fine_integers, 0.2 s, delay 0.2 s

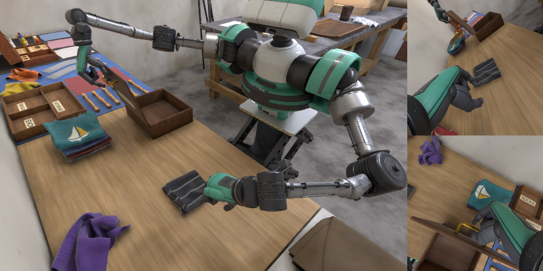R 549 -409 259, -52 27 -81, 84 -2 -54, 6, tips 15 31 124, 16 61 126, 6 44 74, -10 41 66, -22 39 60. L 518 182 114, 0 -14 -99, -7 99 -14, 21, tips 15 -22 125, 15 -71 126, 6 -44 74, -10 -40 66, -21 -39 59. Base. Camera 798 430 641, -52 -58 -63, -75 66 0
54892,-40945,25868,-18830,-17081,2908,617,1508,3123,12387,1594,6092,12582,645,4386,7422,-989,4063,6612,-2161,3922,5991,51817,18239,11385,1098,-31281,2270,2060,1455,-2195,12454,1538,-7142,12569,623,-4367,7410,-979,-4028,6616,-2133,-3868,5930,0,0,0

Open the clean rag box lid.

56892,-42013,28856,-19197,-17439,2270,890,1489,3055,12470,1475,6369,12579,644,4387,7434,-990,4062,6623,-2139,3925,6000,51837,18240,11397,1099,-31286,2269,2036,1465,-2169,12456,1492,-7107,12563,613,-4367,7388,-981,-4032,6617,-2110,-3859,5925,-3,3,1
